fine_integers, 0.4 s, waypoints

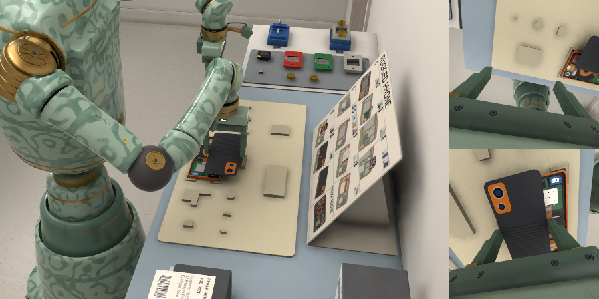R 437 -49 49, 1 0 -100, -100 0 -1, 79. L 376 158 127, 0 0 -100, 1 -100 0, 110. Base. Camera 612 -1141 924, -12 77 -62, 99 16 0
43689,-4943,4916,-22189,22129,-129,7921,37586,15829,12701,31387,174,-23,10960,0,0,0

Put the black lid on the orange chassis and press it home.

41961,-4257,4425,-22214,22166,-17,7564,37598,15818,12700,31392,172,-15,10960,2,-9,-1
